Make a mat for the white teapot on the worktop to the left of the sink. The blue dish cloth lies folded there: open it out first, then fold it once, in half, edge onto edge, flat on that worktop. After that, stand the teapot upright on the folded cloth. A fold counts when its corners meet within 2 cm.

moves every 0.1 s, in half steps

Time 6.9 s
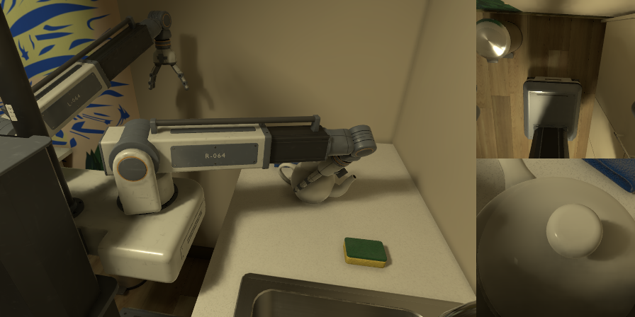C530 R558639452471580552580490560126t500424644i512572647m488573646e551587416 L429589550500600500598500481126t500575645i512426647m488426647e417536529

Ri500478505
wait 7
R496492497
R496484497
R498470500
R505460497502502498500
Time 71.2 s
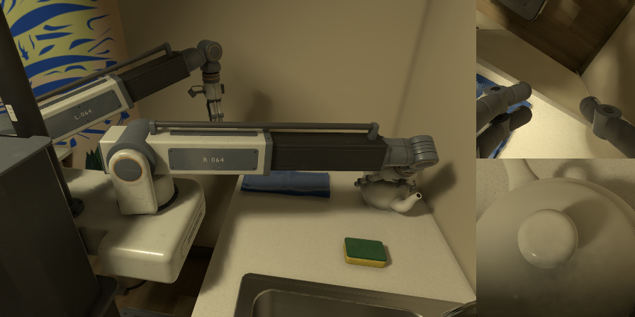C530 R611639442506580560599500489126t500423644i512578644m488579644e582588404 L477608499500600500467500594040t500529645i512472646m488472647e456552485

Rt500523506i500480506m500479506
Rt500525507i500478507m500476507
hold
hold
Rm500479506
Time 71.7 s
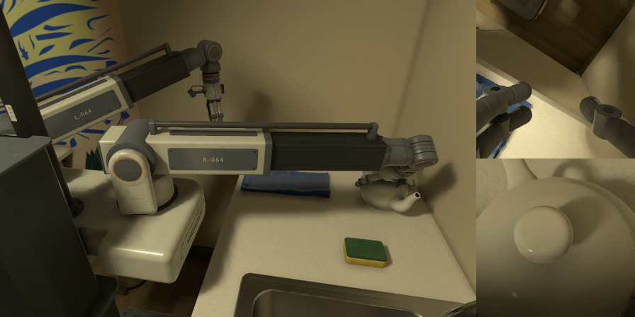C530 R610639443506580560599500490126t500425645i512574646m488575645e582588404 L477608499500600500467500594040t500529645i512472646m488472647e456552485

hold
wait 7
R498492502
R498484502
R500474502
R498462500
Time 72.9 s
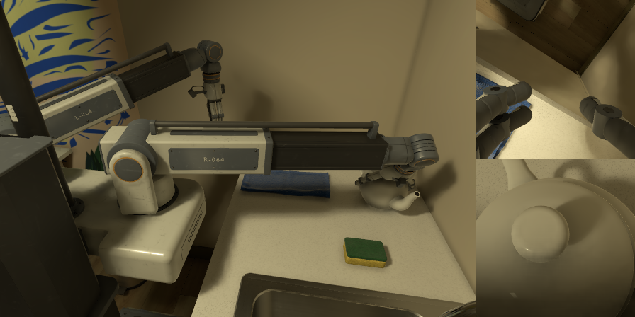C530 R611638443506580560599500490126t500424645i512573646m488574646e582587405 L477608499500600500467500594040t500529645i512472646m488472647e456552485

R487452502
R475446505500498500500
R453460513500494500500
R433480520500492500500i500481505
R422494526500492500500
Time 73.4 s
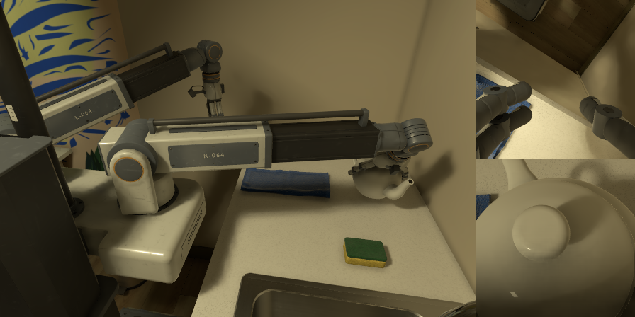C530 R602630446504580560600500493126t500424645i512573646m488574646e575580407 L477608499500600500467500594040t500529645i512472646m488472647e456552485

R419492527500492500500
R421492528500492500500
R421494528500492500500
R421494528500492500500
R422494526500492500500
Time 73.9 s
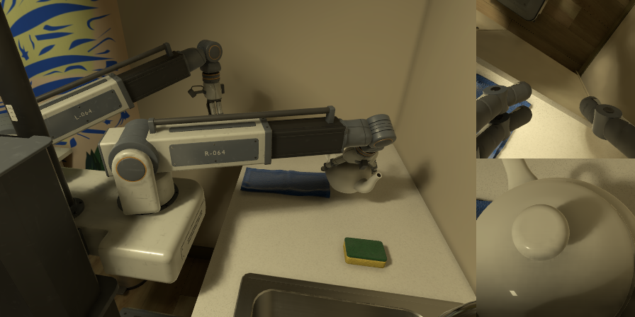C530 R583630453500580560600500499126t500424645i512573646m488574646e557580413 L477608499500600500467500594040t500529645i512472646m488472647e456552485

R422492526500490500500
R422494526500490500500
R422494526500492500500
R421494528500492500500
R421492528500492500500
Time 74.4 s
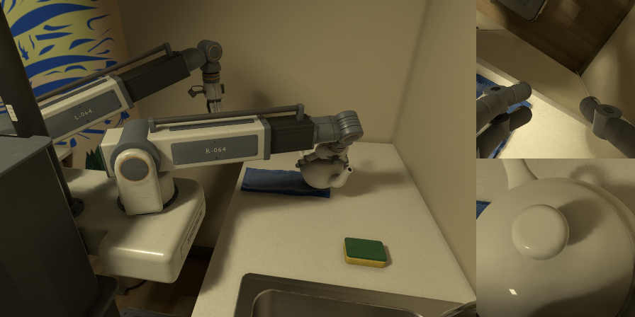C530 R565630460497580560600500506126t500424645i512573646m488574646e541580419 L477608499500600500467500594040t500529645i512472646m488472647e456552485

R422492526500492500500
R422494526500492500500
R422496526500492500500
R426498525500492500500
R435504522500492500500
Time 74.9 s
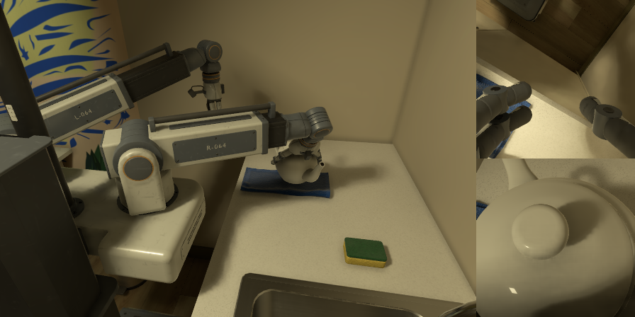C530 R546630467493580560599500513126t500425645i512573646m488574646e525581424 L477608499500600500467500594040t500529645i512472646m488472647e456552485

R459518514
R481528504
R496526497
R498516498
R498504498
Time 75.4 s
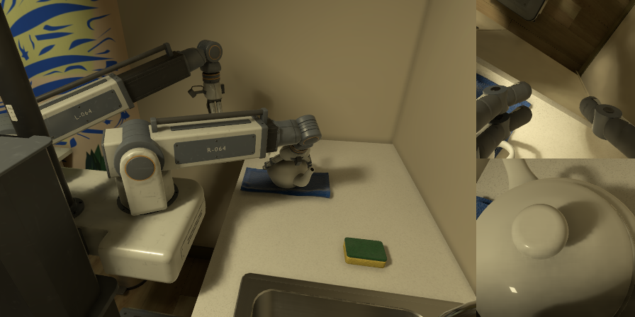C530 R539636470491580560599500515126t500425645i512573646m488574646e521586425 L477608499500600500467500594040t500529645i512472646m488472647e456552485

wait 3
R498500500t500513504i500491503m500490504
Rt500501500i500500501m500500501
Rt500499500i500501500m500501500
Rt500498499i500502499m500502499
R496498499t500497499i500502499m500502499
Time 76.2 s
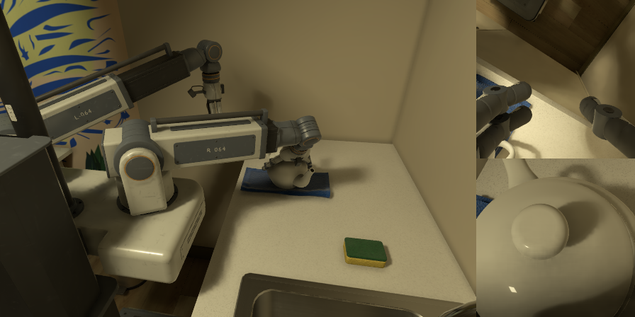C530 R539637470491580560599500515126t500422644i512577645m488577645e521586425 L477608499500600500467500594040t500529645i512472646m488472647e456552485

Rt500494496i500507496m500506496
Rt500484489i500516490m500513491
Rt500484488i500517488m500515489
Rt500490492i500511492m500511492
Rt500497497
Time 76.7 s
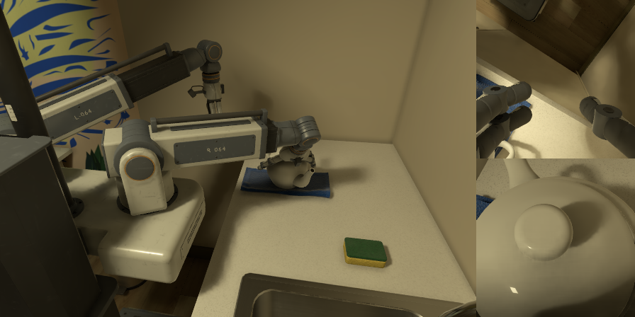C530 R538637470491580560599500515126t500406632i512593634m488592635e521586425 L477608499500600500467500594040t500529645i512472646m488472647e456552485

hold
hold
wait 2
R499492496
R500484492i500500501
R501468486
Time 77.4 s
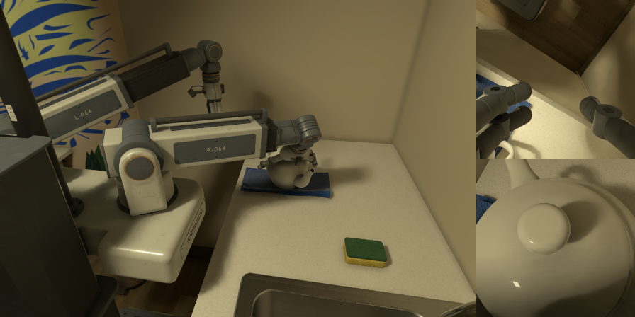C530 R539635469491580560599500515126t500405632i512595634m488593634e521585425 L477608499500600500467500594040t500529645i512472646m488472647e456552485

R502450480
R503436476i500499500
R501426476
R500418480
R501412486
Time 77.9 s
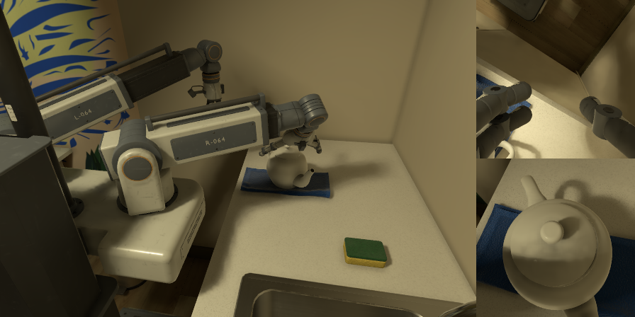C530 R539618464491580560599500515126t500405632i512594634m488593634e521573421 L477608499500600500467500594040t500529645i512472646m488472647e456552485

R511414486
R527420479
R551438469
R571464461
R584482455
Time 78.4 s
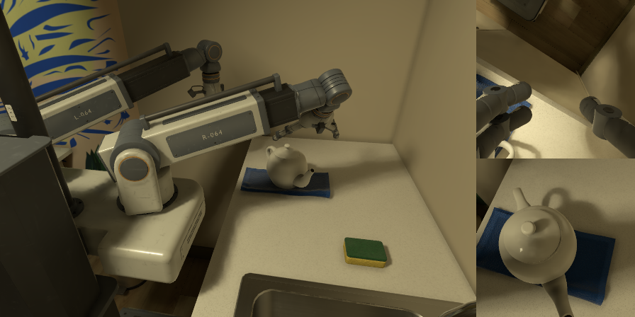C530 R551603456491580560599500516126t500405632i512594634m488593634e531560416 L477608499500600500467500594040t500529645i512472646m488472647e456552485

R588488454
R568490464
R534494482
R505496495
hold
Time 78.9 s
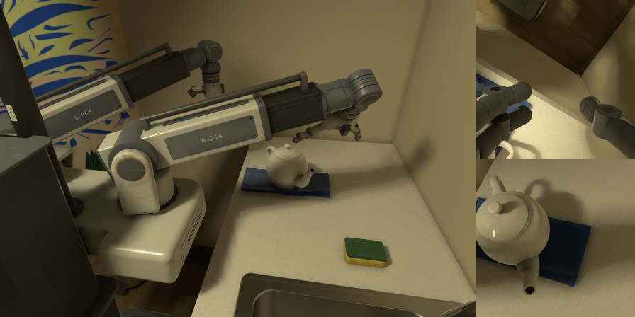C530 R563602450491580560599500516126t500405632i512594634m488593634e544558411 L477608499500600500467500594040t500529645i512472646m488472647e456552485

hold
hold
hold
R498498502
hold
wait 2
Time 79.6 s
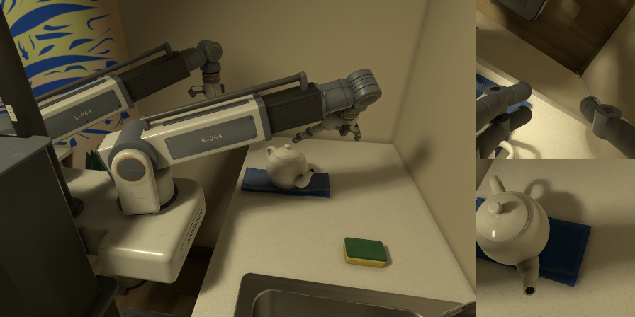C530 R563602451491580560599500516126t500405632i512594634m488593634e544558411 L477608499500600500467500594040t500529645i512472646m488472647e456552485

hold
hold
hold
hold
hold
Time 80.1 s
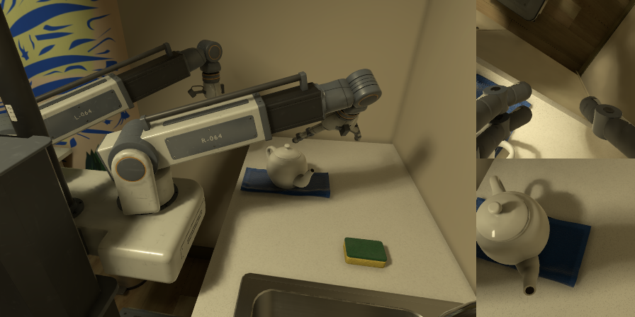C530 R563602451491580560599500516126t500405632i512594634m488593634e544558411 L477608499500600500467500594040t500529645i512472646m488472647e456552485

done
